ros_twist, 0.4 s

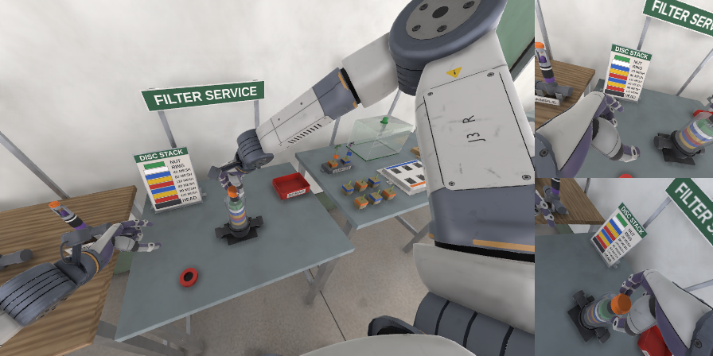R 557 -65 238, 0 0 -100, 91 41 0, 46, tips 15 17 124, 23 77 125, 6 77 125, -10 41 66, -22 39 59. L 508 189 190, 25 -72 -64, -94 -33 0, 50, tips 15 -2 124, 15 -92 125, 6 -43 74, -10 -40 66, -22 -39 59. Base. Camera 129 -28 649, 71 -26 -65, -34 -94 0

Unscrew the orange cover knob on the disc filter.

right_twist: {linear: {x: 0.000, y: -0.002, z: -0.001}, angular: {x: 0.00, y: 0.00, z: -1.94}}
right_gripper: {position: 0.046}
right_thumb: {thumb_x: 0.000, thumb_y: 0.000, thumb_z: 0.000}
right_index: {index_x: 0.000, index_y: 0.000, index_z: 0.000}
right_middle: {middle_x: 0.000, middle_y: 0.000, middle_z: 0.000}
right_ring: {ring_x: 0.000, ring_y: 0.000, ring_z: 0.000}
right_little: {little_x: 0.000, little_y: 0.000, little_z: 0.000}
left_twist: {linear: {x: 0.000, y: 0.000, z: 0.000}, angular: {x: 0.00, y: 0.00, z: 0.00}}
left_gripper: {position: 0.050}
left_thumb: {thumb_x: 0.000, thumb_y: 0.000, thumb_z: 0.000}
left_index: {index_x: 0.000, index_y: 0.000, index_z: 0.000}
left_middle: {middle_x: 0.000, middle_y: 0.000, middle_z: 0.000}
left_ring: {ring_x: 0.000, ring_y: 0.000, ring_z: 0.000}
left_little: {little_x: 0.000, little_y: 0.000, little_z: 0.000}
cmd_vel: {linear: {x: 0.000, y: 0.000}, angular: {z: 0.000}}
